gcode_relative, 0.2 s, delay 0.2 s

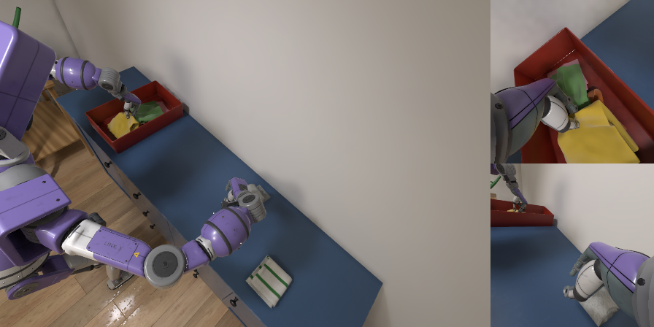R 523 -393 143, -13 29 -95, 77 64 8, 13, tips 15 27 124, 15 67 125, 7 43 74, -10 40 66. L 509 234 63, -35 0 -94, -94 1 35, 0, tips 13 -34 125, 24 -49 125, 6 -49 127, -10 -43 56. Base. Camera 180 -614 1000, 49 26 -83, 67 -73 16

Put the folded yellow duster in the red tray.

T1 G91 G1 X0.0 Y0.0 Z0.0 A0.0 B0.0 C0.0 S13.0
T2 G91 G1 X1.0 Y-0.1 Z-1.6
